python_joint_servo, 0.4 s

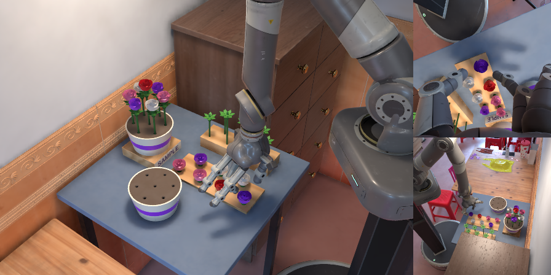R joints 40 40 6 141 45 -3 -102, 330 -173 877, 4 2 -100, 92 39 4, 55, tips 0 -44 176, 30 125 157, 0 34 178, -30 124 157. Torso joints 891. Base. Camera 574 713 1827, -11 -75 -65, -99 15 0
arm.servo_j([0.706, 0.702, 0.106, 2.457, 0.787, -0.057, -1.782])
arm.gripper.move(0.055)
arm.move_thumb(0.000, -0.044, 0.176)
arm.move_index(0.030, 0.125, 0.157)
arm.move_middle(0.000, 0.034, 0.178)
arm.move_ring(-0.030, 0.124, 0.157)
torso.move(0.891)
base.move(0.000, 0.000, 0.000)

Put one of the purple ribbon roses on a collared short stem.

arm.servo_j([0.739, 0.725, 0.135, 2.451, 0.780, -0.085, -1.775])
arm.gripper.move(0.048)
arm.move_thumb(0.000, -0.039, 0.176)
arm.move_index(0.030, 0.124, 0.158)
arm.move_middle(0.000, 0.031, 0.178)
arm.move_ring(-0.030, 0.124, 0.158)
